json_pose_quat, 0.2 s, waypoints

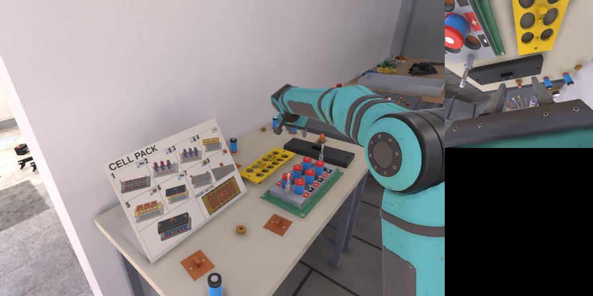R 408 -755 144, -16 -57 -80, 97 -26 0, 52. Base. Camera 292 273 605, 36 -81 -46, -92 -39 -5
{"arm": {"position": [0.408, -0.755, 0.144], "rotation": [0.190, 0.753, 0.579, -0.250], "gripper": 0.052}, "base": [0.000, 0.000, 0.000]}

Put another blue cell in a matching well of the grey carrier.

{"arm": {"position": [0.429, -0.870, 0.143], "rotation": [0.195, 0.748, 0.584, -0.247]}}
